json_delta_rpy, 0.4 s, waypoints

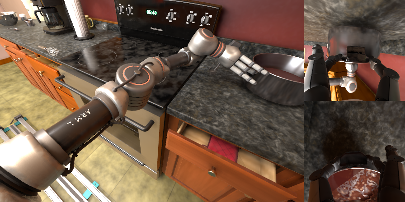R 683 -589 104, -1 -26 -97, -100 0 1, 61, tips 0 -43 145, 23 82 144, 0 35 146, -23 82 144. L 684 -311 102, 1 -93 -38, 100 1 -1, 63, tips 0 43 145, 23 -86 142, 0 -37 146, -23 -84 143. Base. Camera 135 10 370, 72 11 -68, 16 -99 0

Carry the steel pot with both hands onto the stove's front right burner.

{"right": {"position": {"x": -2.9, "y": 3.1, "z": 12.7}, "rotation": {"roll": -0.2, "pitch": -0.4, "yaw": 0.0}, "grip": 0.36, "thumb": {"thumb_x": 0.0, "thumb_y": 32.7, "thumb_z": -7.8}, "index": {"index_x": 0.0, "index_y": -0.4, "index_z": 0.3}, "middle": {"middle_x": 0.0, "middle_y": -45.4, "middle_z": -18.2}, "ring": {"ring_x": 0.0, "ring_y": -0.4, "ring_z": 0.3}}, "left": {"position": {"x": -1.8, "y": 3.3, "z": 10.3}, "rotation": {"roll": -0.3, "pitch": -0.3, "yaw": 0.1}, "grip": 0.38, "thumb": {"thumb_x": 0.0, "thumb_y": -32.6, "thumb_z": -7.7}, "index": {"index_x": 0.0, "index_y": -3.7, "index_z": -2.8}, "middle": {"middle_x": 0.0, "middle_y": 45.3, "middle_z": -17.0}, "ring": {"ring_x": 0.0, "ring_y": 0.4, "ring_z": 0.2}}, "base": {"forward": 0.0, "left": 0.1, "turn_left": 0.0}}
